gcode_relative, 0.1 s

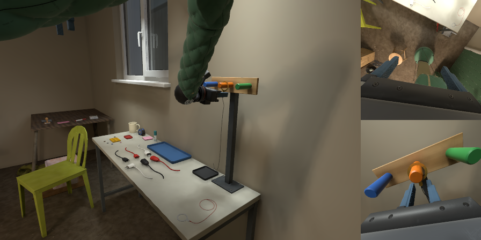R 1019 -126 483, 98 -17 -7, -18 -98 -13, 30. L 502 209 723, 0 0 -100, 0 -100 0, 110. Camera 251 -611 570, 70 68 -23, 70 -72 0

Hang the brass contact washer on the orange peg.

T1 G91 G1 X-2.1 Y0.5 Z0.1 A0.0 B0.0 C0.0 S32.4
